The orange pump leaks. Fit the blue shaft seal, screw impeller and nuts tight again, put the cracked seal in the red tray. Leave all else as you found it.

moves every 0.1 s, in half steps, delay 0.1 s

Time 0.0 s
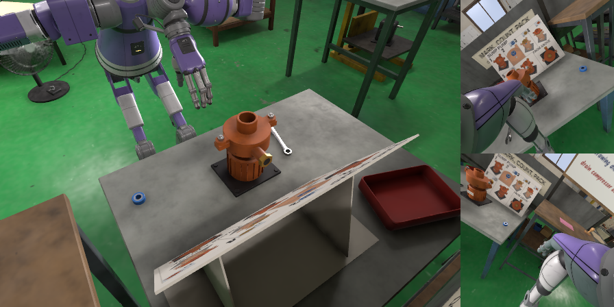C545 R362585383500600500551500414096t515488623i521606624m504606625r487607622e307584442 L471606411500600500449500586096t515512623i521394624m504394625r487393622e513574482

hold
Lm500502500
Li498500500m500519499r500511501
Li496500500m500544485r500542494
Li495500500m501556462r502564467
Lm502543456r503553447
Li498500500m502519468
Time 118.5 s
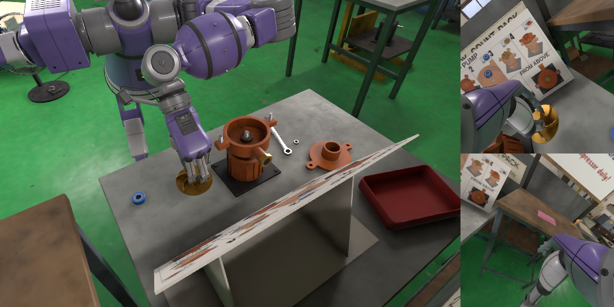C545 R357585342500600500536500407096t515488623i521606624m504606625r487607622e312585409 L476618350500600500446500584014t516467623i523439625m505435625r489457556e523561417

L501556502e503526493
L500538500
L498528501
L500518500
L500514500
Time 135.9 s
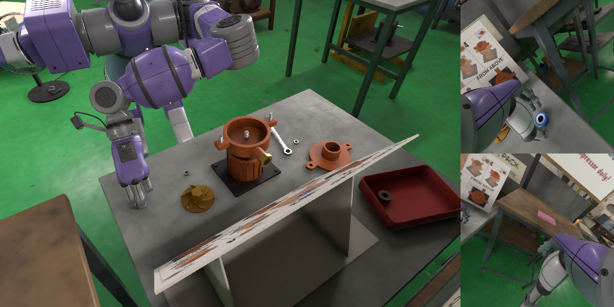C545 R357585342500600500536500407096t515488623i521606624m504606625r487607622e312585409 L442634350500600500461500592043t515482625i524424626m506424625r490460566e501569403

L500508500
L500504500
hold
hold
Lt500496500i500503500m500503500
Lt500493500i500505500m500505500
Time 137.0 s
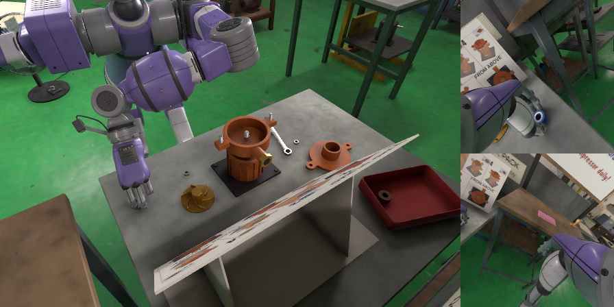C545 R357585342500600500536500407096t515488623i521606624m504606625r487607622e312585409 L442636350500600500462500592026t515473625i524432626m506432625r490460566e501570402

Lt500500499i500503500m500501500
Lt500491498i499504499m500504499r500500499
Lt501483495i499507498m500507497r500500497
Lt502476493i499510497m500510496
Lt503478493r500500497
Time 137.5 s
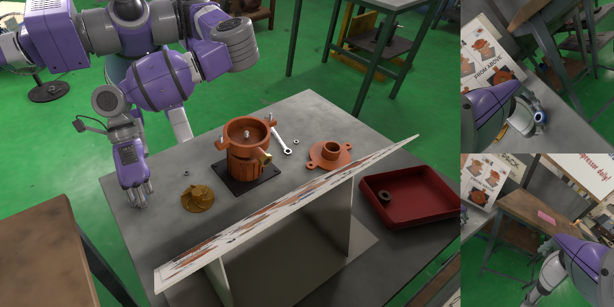C545 R357585342500600500536500407096t515488623i521606624m504606625r487607622e312585409 L442636350500600500462500592022t515472624i524435626m506433626r490460564e501570402

Lt503478493i498511497m499511496r500500497
hold
Lr500500497
hold
L500496500i498511496r500499497
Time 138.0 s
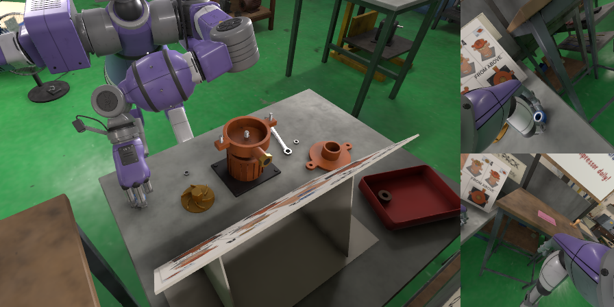C545 R357585342500600500536500407096t515488623i521606624m504606625r487607622e312585409 L442636350500600500462500592021t515471624i524435626m506434625r490460560e501570402

L500492500
L500484500
L500476500r500499498e499482503
L500462500e503474505
L501448502e503468508
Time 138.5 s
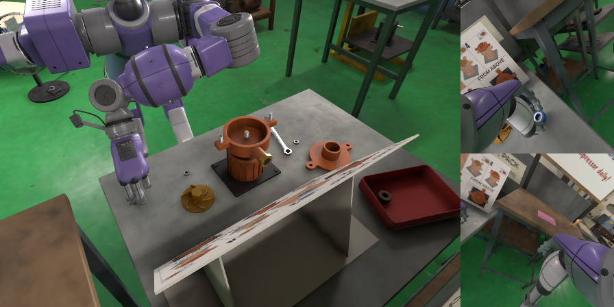C545 R357585342500600500536500407096t515488623i521606624m504606625r487607622e312585409 L442631350500600500461500592021t515471624i523435625m506434625r490458557e501568403

L507428503e509458513
L515412504e514456517
L537412511502496499500e531454528
L559424520e549462537
L578438527501494502500e566470547
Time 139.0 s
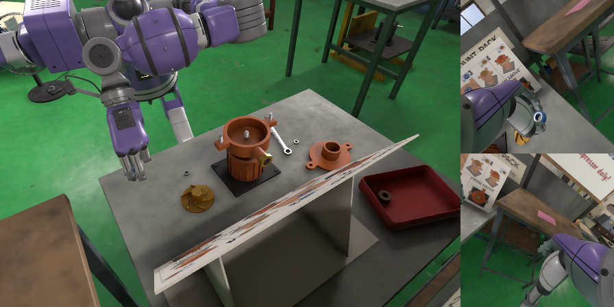C545 R357585342500600500536500407096t515488623i521606624m504606625r487607622e312585409 L448611352500600500460500592021t515471624i523435625m506434625r490458556e505557407

L589452532500492500500e570476554
L590460533500492500500e570488557
L595460533500492500500e569490562
L593462531502492499500e564490566
L592462532502494499500e556494566
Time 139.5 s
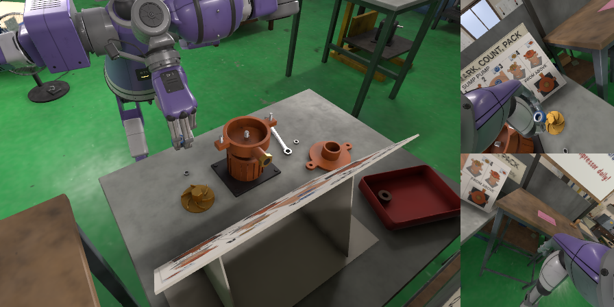C545 R357585342500600500536500407096t515488623i521606624m504606625r487607622e312585409 L473598360500600499454501589021t515471624i523435625m506434625r490458556e524552422

L592460532502494499500e554498570
L593460534502492499500e549502568
L595466533500492500500e544508569
L592478532500492500500e540514567
L567514525502494499500e531520549
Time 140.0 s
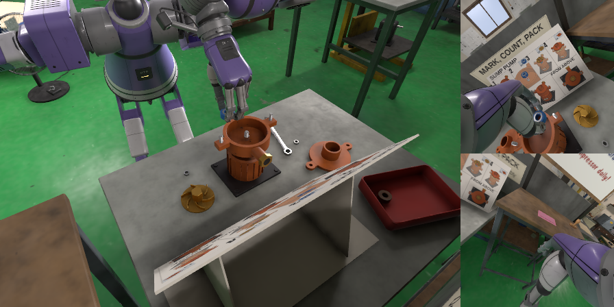C545 R357585342500600500536500407096t515488623i521606624m504606625r487607622e312585409 L498588369500600499448500586021t515471624i523435625m506434625r490458556e538552441

L542548515
L521556505
L506542501
L500524500500498500500
hold
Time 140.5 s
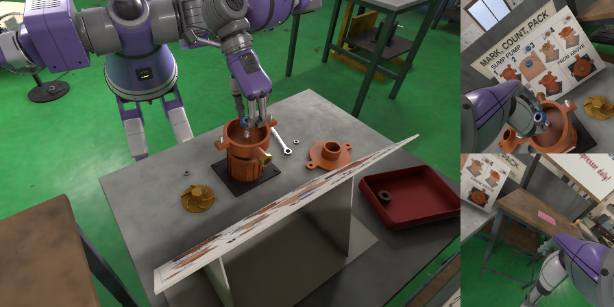C545 R357585342500600500536500407096t515488623i521606624m504606625r487607622e312585409 L506598372500600500447500585021t515471624i523435625m506434625r490458556e544558449

hold
L500500500
L500502500
L498508501
L498518501
L500528500
L500536500
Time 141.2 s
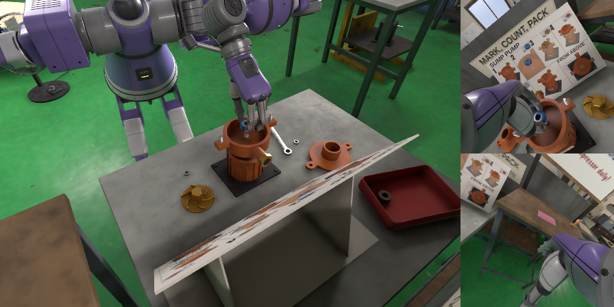C545 R357585342500600500536500407096t515488623i521606624m504606625r487607622e312585409 L506600372500600500446500584021t515471624i523435625m506434625r490458556e544560449

L500532500
L500526500
L500518500
L498514501
hold
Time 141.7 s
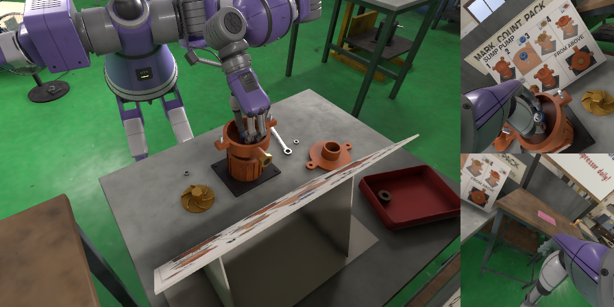C545 R357585342500600500536500407096t515488623i521606624m504606625r487607622e312585409 L506608372500600500446500584021t515471624i523435625m506434625r490458556e545563448

hold
Lt502484495i499509498m500508497r500499500
Lt500494499i500503499m500503499
Lt500501500i500499500m500499500r500501500
Lt500502500i500499500m500499500r500501500
Lt500502500i499498500m500498500
Lt500502500i500498500m500498500
Lt500503500i500497500m500497500
Lt500504500
Li500499500m500497500
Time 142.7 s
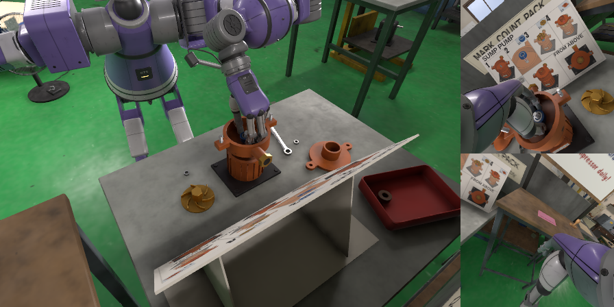C545 R357585342500600500536500407096t515488623i521606624m504606625r487607622e312585409 L506609373500600500446500584027t515473624i523431625m505431626r490458556e545563448

Lt500503500i500501500
L501500497
L501494497e498490501
L502486499m500497500
L502472499t500499500
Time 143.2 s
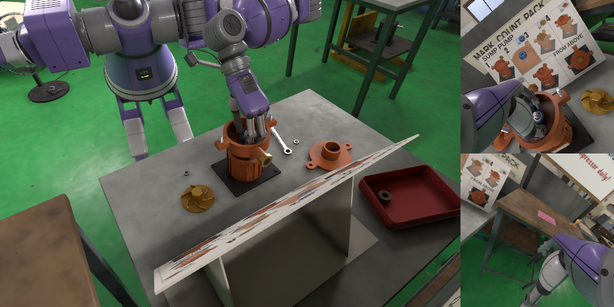C545 R357585342500600500536500407096t515488623i521606624m504606625r487607622e312585409 L506608372500600500446500584031t514477624i524431625m505430625r490458556e545563448

L500462500t500502500i500497500m500496500r500500502
L495452496m501499500r500501505
L489446491m501500500r500501506
L461454471t501501500r500501506e470464460
L433470451m500501500r500501505
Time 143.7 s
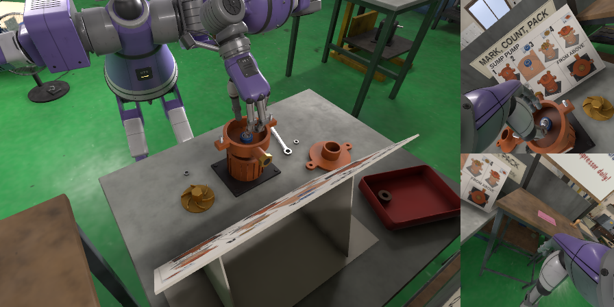C545 R357585342500600500536500407096t515488623i521606624m504606625r487607622e312585409 L505597371500600500446500584036t514479624i524428625m506426625r490459560e543558447

L417484438
L415496435r500500502
L417512438r500500501e436490423
L426532444e440502432
L449562460e462522451
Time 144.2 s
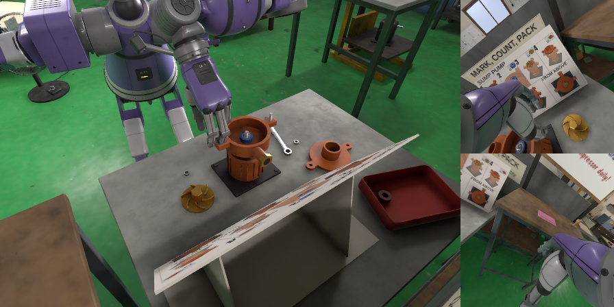C545 R357585342500600500536500407096t515488623i521606624m504606625r487607622e312585409 L484594356500600501446499584036t515479624i524428625m506427625r490460565e528552426

L471590479e485540467
L490598492e499542481
L499590498
L500570500
L500548500
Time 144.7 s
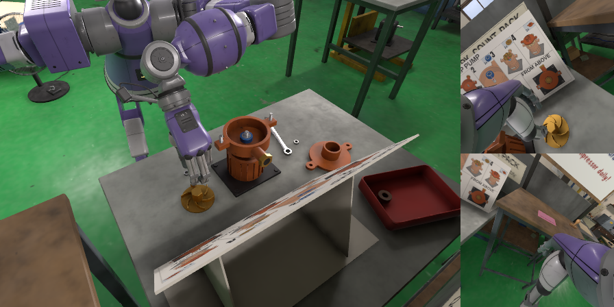C545 R357585342500600500536500407096t515488623i521606624m504606625r487607622e312585409 L476616350500600500446500584036t515479624i524428625m506427625r490460566e523561417

L500524500
L501508502
hold
L500500500
hold
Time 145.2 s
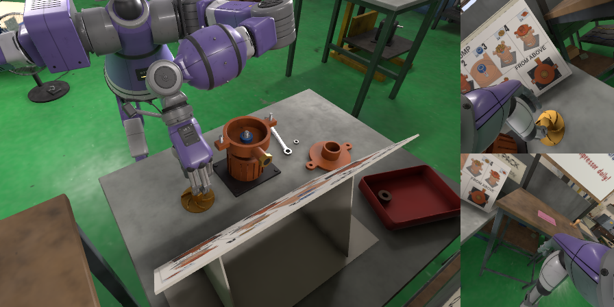C545 R357585342500600500536500407096t515488623i521606624m504606625r487607622e312585409 L476623350500600500446500584036t515479624i524428625m506427625r490460566e523564417

hold
L504514502500478500500
L507528503500458500500
L504534502500468500500
L500530500e492510491
L502526499
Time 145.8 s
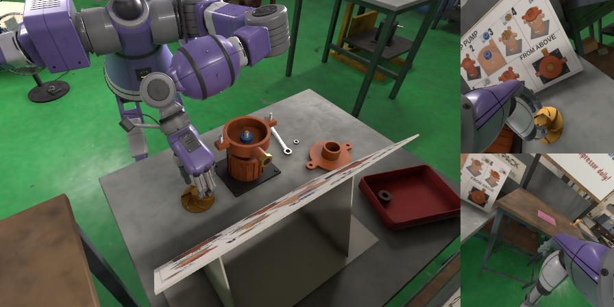C545 R357585342500600500536500407096t515488623i521606624m504606625r487607622e312585409 L477628350500600500430500571036t515479624i524428625m506427625r490460566e520567413

L500520500
L500514500
L500510500t500498500i500503500m500503500
Lt500495500i500505500m500505500
Li500505500
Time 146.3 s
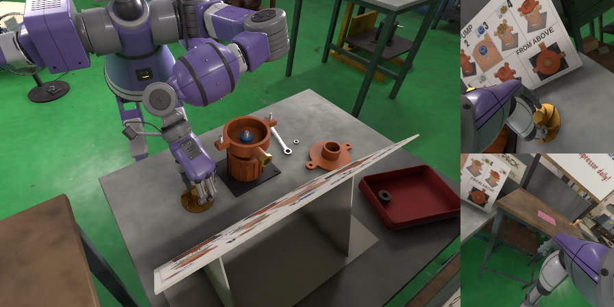C545 R357585342500600500536500407096t515488623i521606624m504606625r487607622e312585409 L477633350500600500430500571034t515478624i524429625m506429625r490460566e519569413

Lt500496500i500505500m500505500
Lt500496500i500505500m500505500
Li500505500m500505500
Lt500496500i500501500m500502500
Lt499500500i500502500
Lt500489497i499506498m500505498r500500499
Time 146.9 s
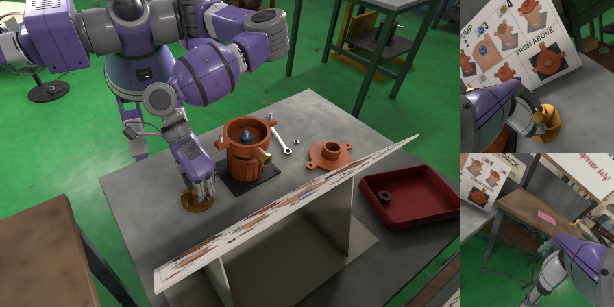C545 R357585342500600500536500407096t515488623i521606624m504606625r487607622e312585409 L477633350500600500430500571021t515472624i524436626m506435626r490460566e519569413

Lt502479493i498512496m500510495r500500497
Lt503473490i498515495m499514494
Lr500500497
Lt503474490i498515495r500500497
hold
Lt503474490r500500497
hold
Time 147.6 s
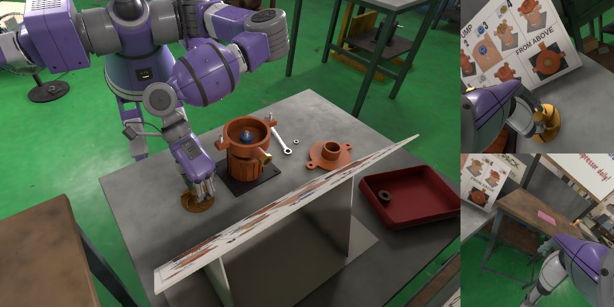C545 R357585342500600500536500407096t515488623i521606624m504606625r487607622e312585409 L477633350500600500430500572017t515470624i524438625m505437625r490460561e519569413

Lr500499497
L500498500
Lt502482494i498509497m501510496r500499498
Lm501509496r500499499
Lt501482494r500499499
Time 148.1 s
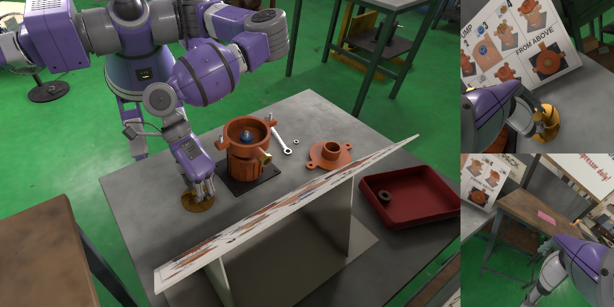C545 R357585342500600500536500407096t515488623i521606624m504606625r487607622e312585409 L477633350500600500430500571016t516469624i524439625m505437625r490459557e519569413

L500498500r500499499
hold
L500496500
L500492500
L500484500
L500478500
